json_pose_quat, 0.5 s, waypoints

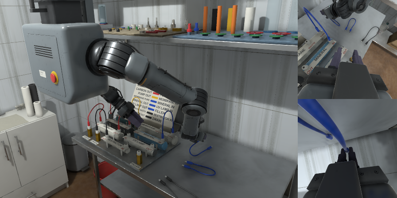R 649 -242 911, 86 1 -51, 3 100 7, 12. L 326 -43 1065, 32 -65 -69, -90 -44 0, 36. Base. Camera -455 -840 1615, 69 64 -35, 67 -74 -3
{"right": {"position": [0.649, -0.242, 0.911], "rotation": [0.495, 0.028, 0.868, 0.023], "gripper": 0.012}, "left": {"position": [0.326, -0.043, 1.065], "rotation": [0.210, 0.779, -0.487, 0.334], "gripper": 0.036}, "base": [0.000, 0.000, 0.000]}

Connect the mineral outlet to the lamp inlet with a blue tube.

{"right": {"position": [0.578, -0.214, 0.972], "rotation": [0.345, 0.255, 0.878, 0.213], "gripper": 0.000}}
